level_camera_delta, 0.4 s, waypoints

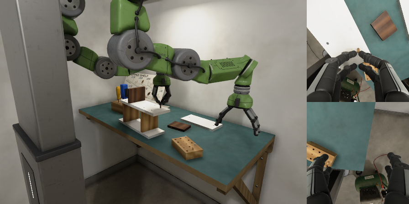R 353 332 767, 0 100 1, 79 0 -61, 126, tips 18 -79 144, 18 79 144, -18 79 143, -18 -79 144. L 44 299 1035, 0 100 0, 99 0 15, 3, tips 18 9 146, 18 -11 146, -18 -9 146, -18 10 146. Base. Camera 503, 0 28 96, 100 0 0

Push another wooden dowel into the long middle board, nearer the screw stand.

R500500500t500500500i500500500m500500500r500499500 L500503500500500500497t500496500i500505500m500505500r500495500 B500500500
